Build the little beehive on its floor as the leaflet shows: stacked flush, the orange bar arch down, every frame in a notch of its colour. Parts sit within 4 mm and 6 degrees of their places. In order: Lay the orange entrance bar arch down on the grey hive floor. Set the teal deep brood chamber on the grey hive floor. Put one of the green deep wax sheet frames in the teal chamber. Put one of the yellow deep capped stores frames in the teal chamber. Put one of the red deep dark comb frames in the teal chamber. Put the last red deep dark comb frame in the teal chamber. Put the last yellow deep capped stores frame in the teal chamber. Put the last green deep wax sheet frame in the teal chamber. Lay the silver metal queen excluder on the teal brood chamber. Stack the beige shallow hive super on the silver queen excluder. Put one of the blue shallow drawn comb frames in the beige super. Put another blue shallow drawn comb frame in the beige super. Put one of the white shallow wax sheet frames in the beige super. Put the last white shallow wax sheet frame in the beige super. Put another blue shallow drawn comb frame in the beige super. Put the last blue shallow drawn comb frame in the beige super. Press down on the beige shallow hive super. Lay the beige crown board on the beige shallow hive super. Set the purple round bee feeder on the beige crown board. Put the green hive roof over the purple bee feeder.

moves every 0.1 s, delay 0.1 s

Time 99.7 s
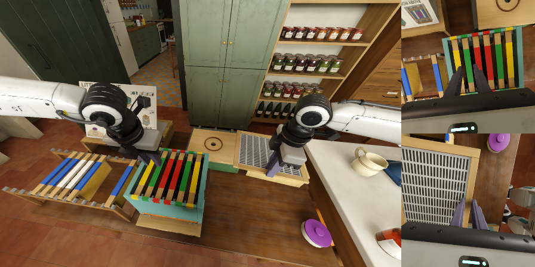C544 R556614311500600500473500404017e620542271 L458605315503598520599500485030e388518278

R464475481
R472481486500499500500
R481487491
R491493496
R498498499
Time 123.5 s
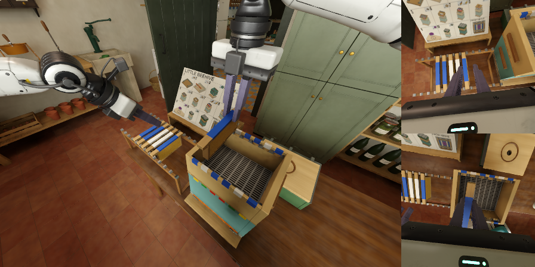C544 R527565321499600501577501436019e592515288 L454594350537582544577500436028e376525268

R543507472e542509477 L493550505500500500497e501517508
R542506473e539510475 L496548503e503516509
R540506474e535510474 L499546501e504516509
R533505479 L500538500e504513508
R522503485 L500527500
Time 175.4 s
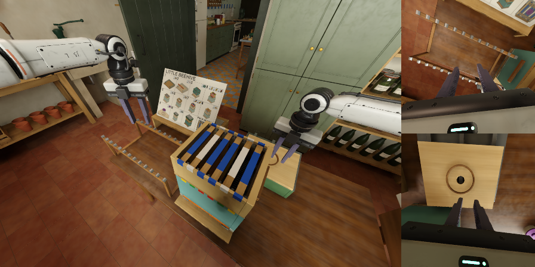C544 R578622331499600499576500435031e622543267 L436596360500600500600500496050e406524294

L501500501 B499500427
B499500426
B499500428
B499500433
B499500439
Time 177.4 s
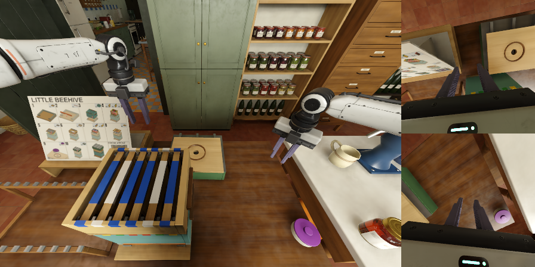C544 R578622331499600500576500435031e620543270 L436596359500600500600500496050e403524292

hold
L501500500
R500500500500503500500 L506505500
R500500501501507499500 L514510499500500500513
R501500501502511498500 L524516497
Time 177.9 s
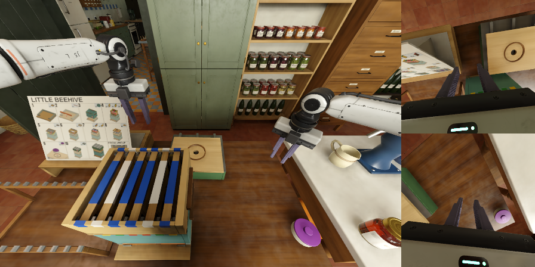C544 R578622331500600500574500433031e620543270 L437597359500600500600500497050e405525292

R501500500502514498500 L532521497500500500534
R501500500502516498500 L537525497
R501500501502517498503 L539527497500500500540
R501500501502517497500 L540527496500500500524
R501500500501517497504 L540527496500500500518
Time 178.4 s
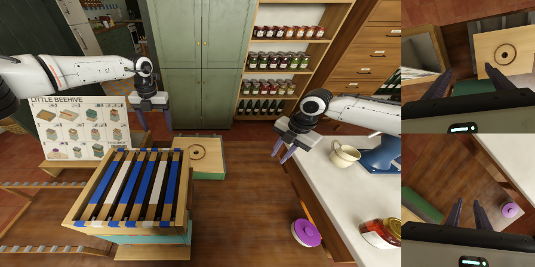C544 R579622332504600503552501415031e620544270 L456610358500600500600500496106e415531298

R501500500501517497500 L541527497
R501500500501517497506 L541527497
R501500499501517497500 L540527497
R501500499501518497500e496497506 L539527497
R501500500500518497500 L537525496
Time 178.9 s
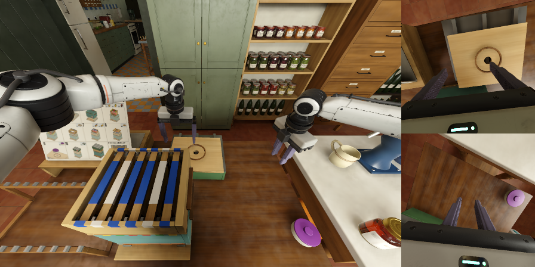C544 R579622332511599503521500402037e618543273 L478625356499600500600501496119e432540302

R501500500500517497504 L534522497
R501500499500517496500 L525517498
R501500499500517496500 L516511499
R501500499500517497500 L507505500
R501500499500517497504
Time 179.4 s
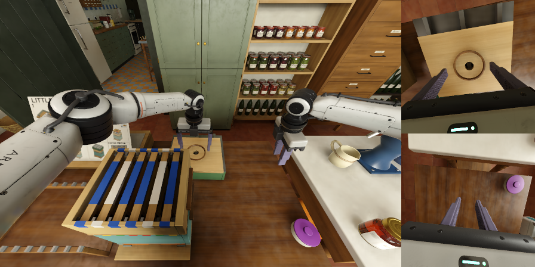C544 R580622331518598498488500401041e615544276 L493635354499600500600501496119e444546302

R501500498499517497500 L500500501
R500500498499517497500e492498509
R500500499498517497500 L500500500
R500499499498517497500
R500500498499517497500
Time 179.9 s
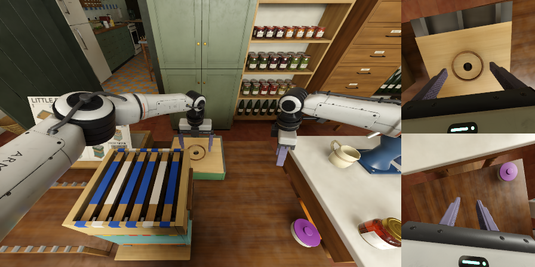C544 R580622331522597489456500410045e611544281 L493635354500600500600500496119e444546302

R500500498499518497500
R500500498498518497500
R500499499498517498500
R500499499498517498500
R500500498497517498500
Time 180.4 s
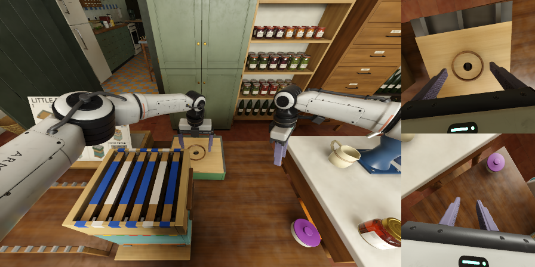C544 R580622330521595478427500432045e608545284 L493635354500600500600500496119e443546302

R499500498497517498500
R499500498497517498500e493499506
R499500499497517498500
R499499499498517498500
R499499498497517499500
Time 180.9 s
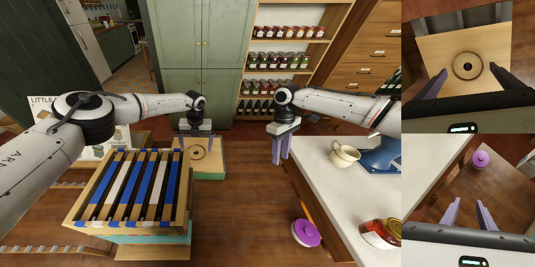C544 R579621329515593467409500459045e604545286 L493635354500600500600500496119e443546302

R498500498497517499500
R498500499497516499500
R498500499497515499500
R499500499498511500500
R499500499499507500500
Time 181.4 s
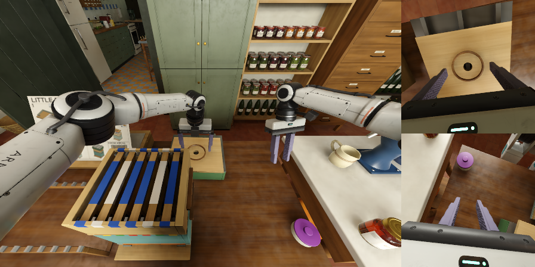C544 R578621328506591458401500487045e603547287 L493635354500600500600500496119e443546302

R500500500500504500500
hold
hold
hold
L500506500
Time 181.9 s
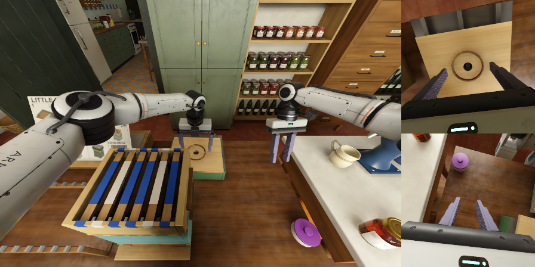C544 R578621328504591458400500490045e603547287 L493635354500600500600500496119e443546302

L500511499
L499513499
L499512499500499500500
L500507500
hold
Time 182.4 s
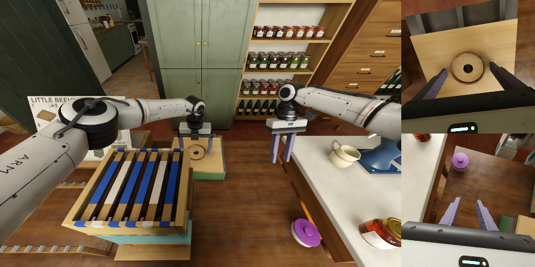C544 R578621328504591458400500490045e603547287 L492640354500600500600500497118e444549302

hold
L500501500500500500460
L500501500500500500460
L500501500500500500460
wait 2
L500501499500500500460
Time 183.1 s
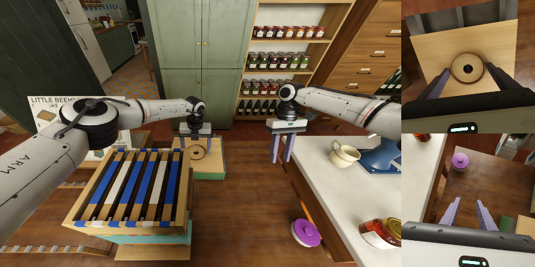C544 R578621328504591458400500490045e603547287 L492640354500600500600500497096e444549302

L500501499500500500490
L500501500500500500490
L500501500500500500490
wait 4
R503504492 L500493500
R507509484 L500482500
R511515473e521502484 L501466500
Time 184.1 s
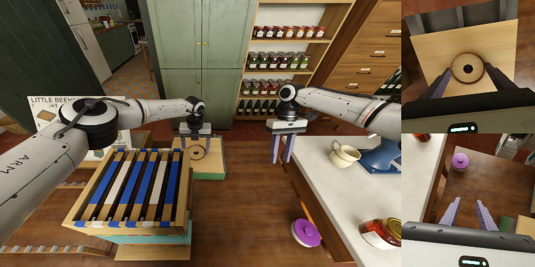C544 R579623325504591458400500490045e606548285 L492638354500600500600500497097e443547301

R514520464 L500455500
R515523459500500500500 L500449500
R516525457 L500447500
R516525456 L500447500
R517525456 L500447500
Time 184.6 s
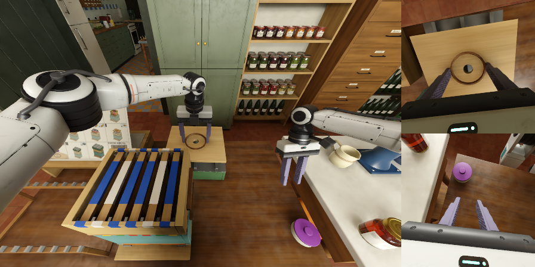C544 R588636302505591458401501490045e621551269 L492610354500600500600500497097e440533301

R517525456 L500448498500499500500e500471494
R516525457 L497448495
R515523459 L493450489
R514521462 L489454482
R511516471 L484463473
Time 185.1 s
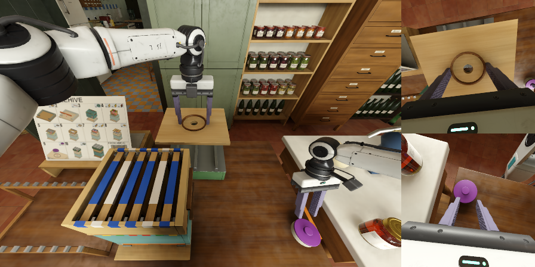C544 R596648281505591458401500490045e630553252 L490585350500600500600500498097e435517297

R507511481 L480471466
R503505491 L477481461
L475490457499499500500
L474497455
L474501455e461493480
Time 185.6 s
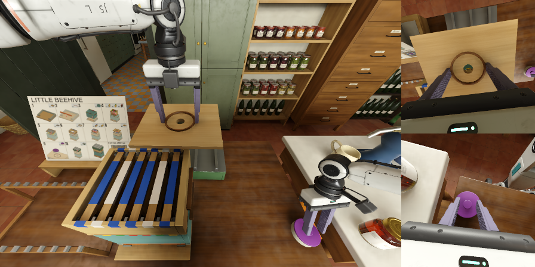C544 R598652274504591458400500490045e631553248 L478574330500600501600500499097e412508289

Re499497503 L474503455e463495479
L474504455e464498478
L474504455e466500477
L475506456499499500500
L478509460
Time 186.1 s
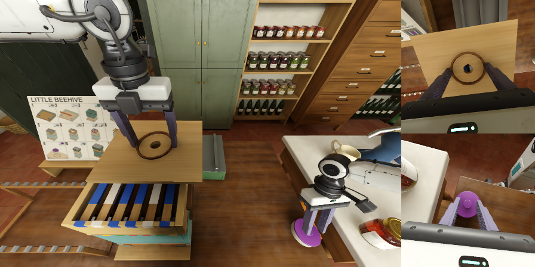C544 R598652274504591458401500490045e631552249 L463576303500600501600500499097e392507276

L481513466
L488515478
L494514490
L498508497
L500502499
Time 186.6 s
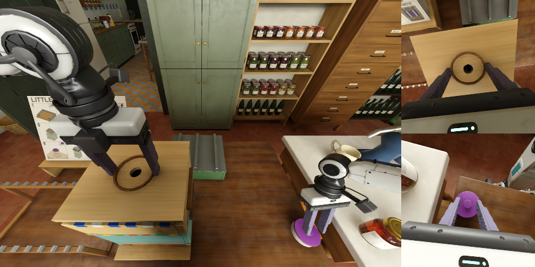C544 R598652274504591458401500490045e631552249 L457583293500600500600500500097e385511271

hold
hold
R501507500 L500502501
R501513500500499500500 L499505501
R500514499 L500506500499500500500
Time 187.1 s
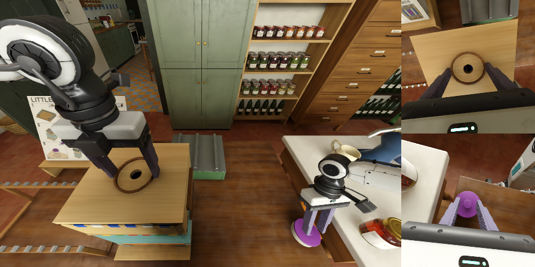C544 R599654274505591458401500489045e630553250 L457585293500600500600500500097e385512272

R500512499 L500505500
R500508500 L500503500
hold
R500500500500500500500
R500499500500500500477 L500500500500500500522
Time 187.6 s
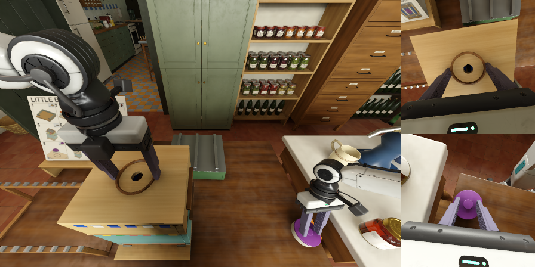C544 R599658274505591458401500489045e630554251 L457586293500600500600500500097e385512272

hold
R500500500
hold
hold
hold
hold
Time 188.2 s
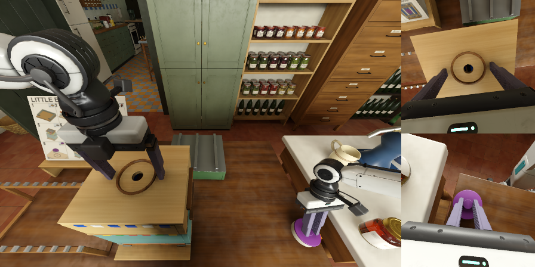C544 R599658274505591458401500489026e630554251 L457586293500600500600500500119e385512272

hold
R500491500500501500500 L500493500
R500479500500502500500 L500485502
R497464500500504500500 L500483510501500500500
R495453500499507500500 L499486520502500500486e504493500
R490448502499508500500 L498492534503500500500
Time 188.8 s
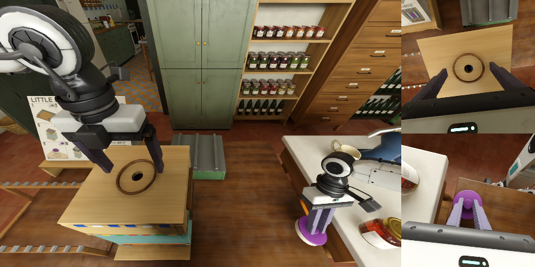C544 R597643274502591458400500496026e632550246 L456580298500600501600500500119e386510272

R484448502499508500500 L497497544503500500468
R476450502499509500500 L497501550504501500500
R470453503499509500500 L497503552505501500465
R464458504500509500500 L497503552505500500500e514503514
R459462505500509501500e494491519 L497503552504500500482e516502514
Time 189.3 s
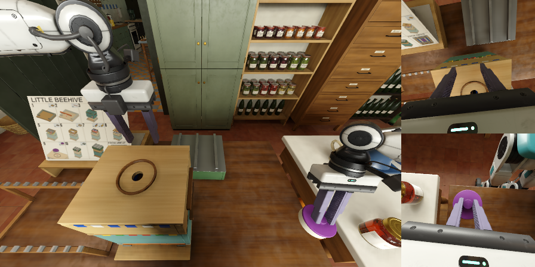C544 R583617276496591458401501512026e632545246 L455580324500600507600500499067e392512279

R455467505499509501500e491491526 L497506552504501500500
R452471506499509501500e488490529 L497511551505501500488
R450473506500509501500e485491532 L497517548505500500500
R450473506500509500500e484491532 L498524544505500500500
R450473506500509501500e481490532 L498532537505501500500
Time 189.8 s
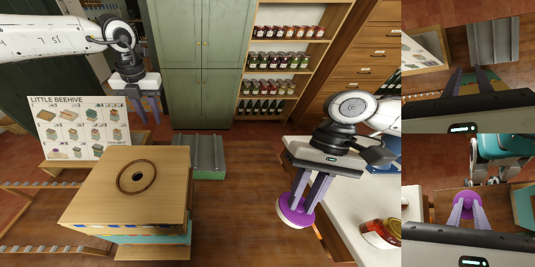C544 R557601279489591459404501528026e625540262 L454587351500599514600500498037e401517288

R450473506500509501500e478488532 L499539529505501500500
R450474506500509501500e476487531 L499544520505500500500
R450474506500509501500e473486530 L500548514505500499500
R450473506500509501500e471484528 L500548507505501499500
R450473507500509501500e469483526 L500543503504501500500
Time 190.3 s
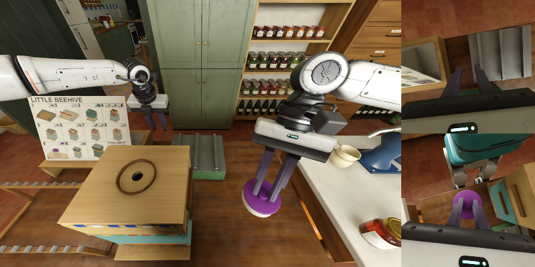C544 R527584283481591462411500545026e611532279 L453614361501598522600500497037e403529292

R450473507500510501500e467481523 L500532501503500500500
R451473506500510500500e464480521 L501521500
R451473506500509500500e464480518 L500510500
R450474506500509501500e463481515
R451474506500509501500e462481512
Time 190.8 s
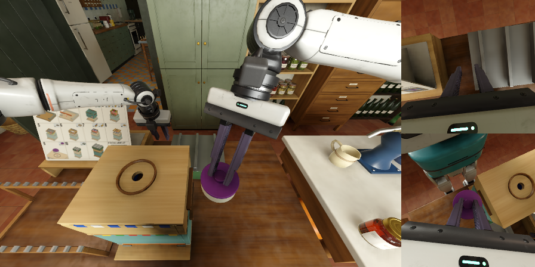C544 R503572286476591465419501559026e591521291 L453622361501597524600500497037e403533293

R451473506500509501500e461481509
R451473507500509501500e460480506
R450475507501509501500e458481503
R449479507501509501500e457484501
R450484506500508501500e457487499
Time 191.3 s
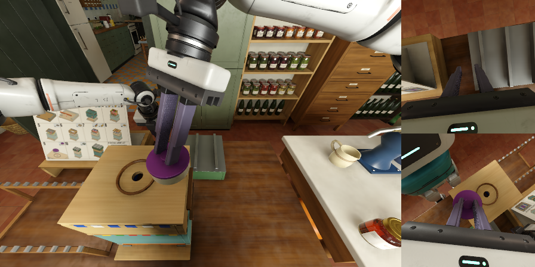C544 R475558290470591470430501572026e567511294 L453622361501597524600500497037e403533293

R456496506500508501500
R464510505501507500500
R474523504500506501500
R482532503500506501500
R491531503500506500500
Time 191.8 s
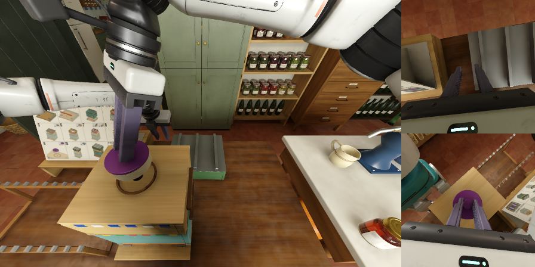C544 R456567292466591475441501581026e553512295 L453621361501597524600500497037e403533293

R497523501500504500500
R500512500
hold
hold
hold
R501504501
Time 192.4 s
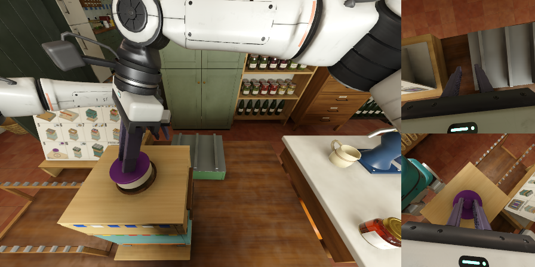C544 R456572292465591475443500582026e553515296 L453621361501597524600500497037e403533293

R501509501501501500500
R501510500
R500508500500500500520
R500505500
hold
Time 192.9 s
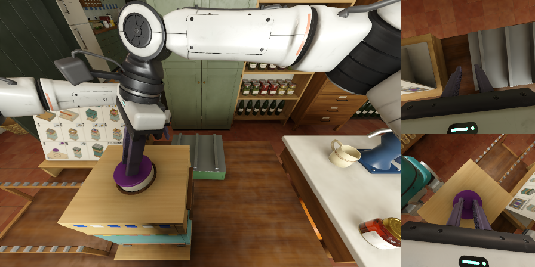C544 R456576293465591476443500582026e554517297 L453621361501597524600500497037e403533293

R500500500
hold
hold
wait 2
R500492500e499492497 L509504500
R501484500 L519508501
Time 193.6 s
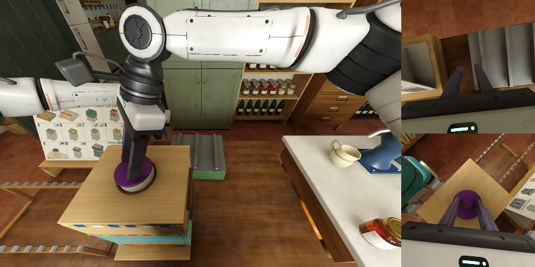C544 R456576293465591476443500582046e553515296 L453622361501597524600500497037e404533294

R508477499 L532513501
R516473499 L542517502
R526470498 L548520502
R534470497 L549521502501500500500
R538471497 L548520502
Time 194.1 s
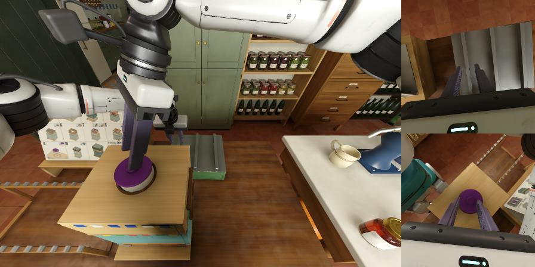C544 R467560292465591477444500583046e563509294 L477632362500597524600500497037e423540301

R540472496 L544518502
R540472496e533490488 L534513502
R540472497e531490487 L522508501
R540472496e530493487 L510504501
R539473496e527495487
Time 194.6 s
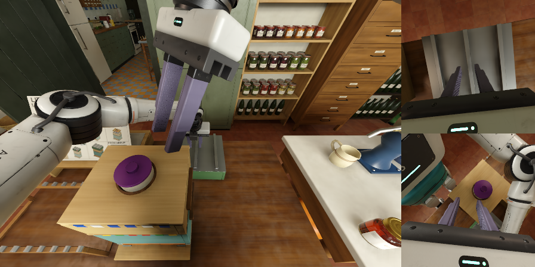C544 R487546290465591477444499583046e582505287 L493638363500597524600500497037e438546302

R537475497 L500500500
R533477497
R524483498
R515489499
R507495500
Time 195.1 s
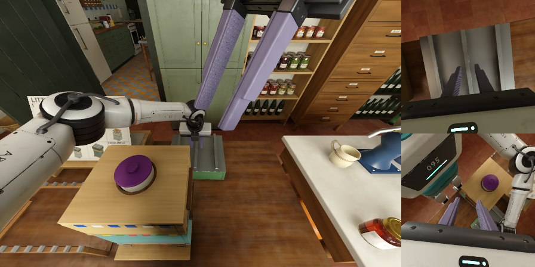C544 R504534288465591476443500583046e592504282 L493638363501597525600500497037e438546302

hold
hold
hold
L500505500
L500511500
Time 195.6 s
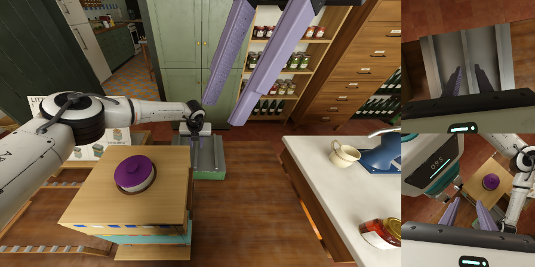C544 R505534288465591476443500582046e592504282 L493640363501597525600500497037e438547302

L500514499
L500514499
L500513500
L500511500
L500506500500501500500
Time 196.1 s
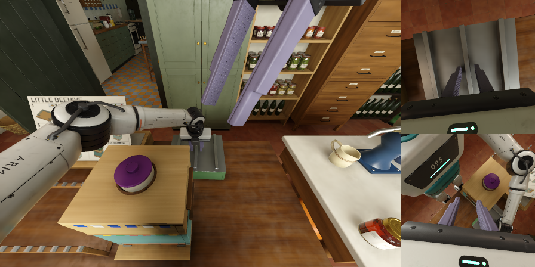C544 R505534288465591476443500582046e592504282 L493646363501597524600500497037e439551302

hold
hold
L500500500500500500464
hold
L500501500
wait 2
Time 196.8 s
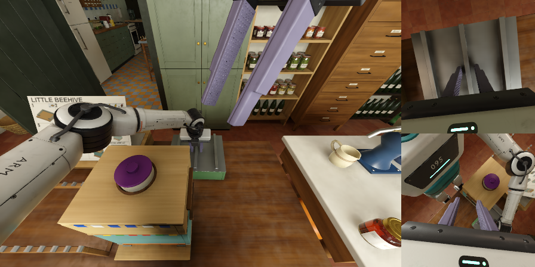C544 R505534288465591476443500582046e592504282 L493647363501597524600500497014e440552302

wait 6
L501500499
hold
hold
L501491499
L501480499
L499462503
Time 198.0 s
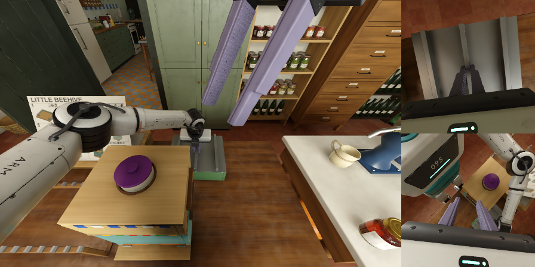C544 R505534288465591476443500582046e592504281 L493644362501597524600500496014e439550301

L497448502
L497443501501499500500
L497443501
R501500499 L497444502e493468497
L497444502e494470496
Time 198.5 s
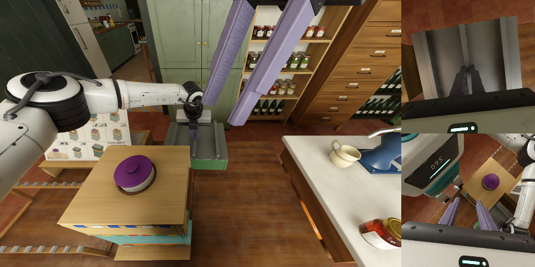C544 R505533288465591476443500582046e592504281 L491616363500597524600500497014e433534301

L497443501e495472495
L497444500e497474495
L497444501e499475494
L497445501e501474493
L497444501501499500500
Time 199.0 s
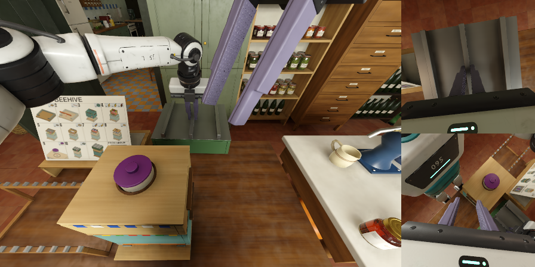C544 R505533288465591476443500582046e592504281 L489587363500597524600500497014e432520298

L497444499
L495445498
L493446495
L488448490501499499500
L484452484
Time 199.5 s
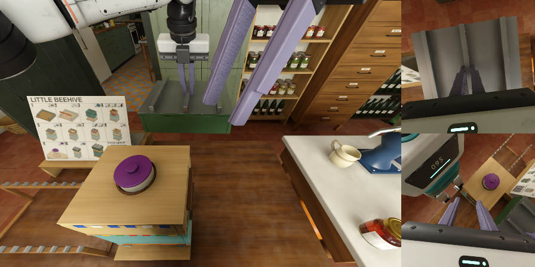C544 R505533288465591476443500582046e592504281 L485556360501597524600500498014e433508293

L478462477
L474472471
L470483465
L469491460
L470496456
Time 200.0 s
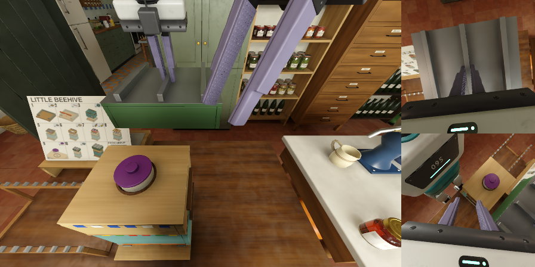C544 R505533288465591476443500582046e592504281 L471546345501597525600500498014e413501284

L473498454e460496476
L478499451e464497475
L481500450499499500500e468500476
L485501449e472501477
L488502448e476501478
